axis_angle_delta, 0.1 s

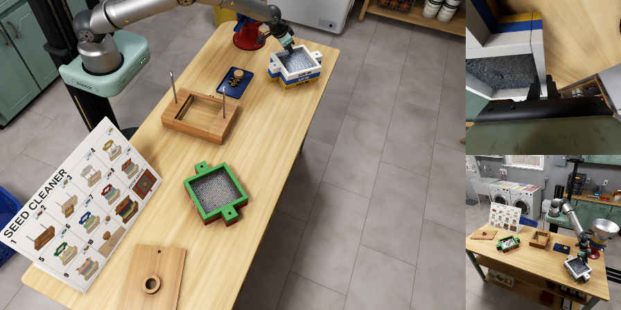R 682 450 72, 36 36 -86, -72 70 0, 12. Base. Camera 953 -800 1052, -22 53 -82, 91 41 1

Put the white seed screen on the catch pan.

position: -0.1 -0.1 1.3; gripper: 0.0
